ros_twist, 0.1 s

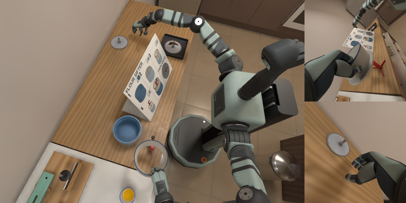R 653 -512 79, 6 -8 -99, 94 -32 8, 31, tips 12 18 105, 18 61 105, 3 61 105, -11 62 102. L 397 384 203, 14 -33 -93, -34 87 -36, 0, tips 12 -34 104, 17 -44 105, 4 -42 104, -10 -42 102. Base. Camera 462 411 957, 1 -42 -91, -99 -14 5

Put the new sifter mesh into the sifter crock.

right_twist: {linear: {x: 0.000, y: -0.004, z: -0.002}, angular: {x: 0.00, y: 0.00, z: 0.00}}
right_gripper: {position: 0.031}
right_thumb: {thumb_x: 0.000, thumb_y: 0.000, thumb_z: 0.000}
right_index: {index_x: 0.000, index_y: 0.000, index_z: 0.000}
right_middle: {middle_x: 0.000, middle_y: 0.000, middle_z: 0.000}
right_ring: {ring_x: 0.000, ring_y: 0.000, ring_z: 0.000}
left_twist: {linear: {x: 0.000, y: -0.004, z: 0.001}, angular: {x: 0.00, y: 0.00, z: 0.00}}
left_gripper: {position: 0.000}
left_thumb: {thumb_x: 0.000, thumb_y: 0.000, thumb_z: 0.000}
left_index: {index_x: 0.000, index_y: 0.000, index_z: 0.000}
left_middle: {middle_x: -0.003, middle_y: -0.011, middle_z: 0.010}
left_ring: {ring_x: 0.000, ring_y: 0.000, ring_z: 0.000}
cmd_vel: {linear: {x: 0.011, y: -0.246}, angular: {z: 0.45}}
